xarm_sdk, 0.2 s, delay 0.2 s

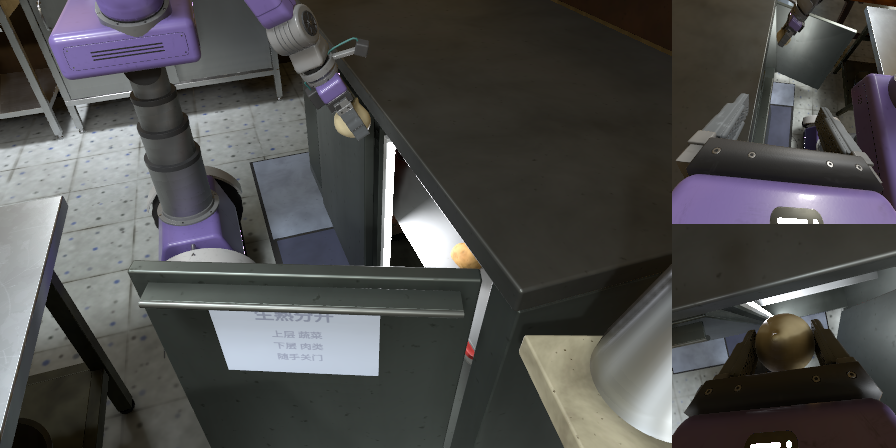R 424 -475 842, 49 -2 -87, -4 -100 0, 72. L 387 10 1112, 3 -77 -63, -100 3 -8, 94. Camera 170 -1304 1321, 18 73 -65, 96 -27 -4
right.set_servo_cartesian([423.6, -475.1, 841.8, -179.7, -29.1, -2.7])
right.set_gripper_position(655)
left.set_servo_cartesian([387.5, 9.7, 1111.9, -172.5, -50.3, -97.2])
left.set_gripper_position(850)

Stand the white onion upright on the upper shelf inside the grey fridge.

right.set_servo_cartesian([423.5, -474.8, 812.8, -179.7, -29.1, -2.7])
right.set_gripper_position(584)
left.set_servo_cartesian([386.9, 10.2, 1082.2, -172.6, -50.3, -97.2])
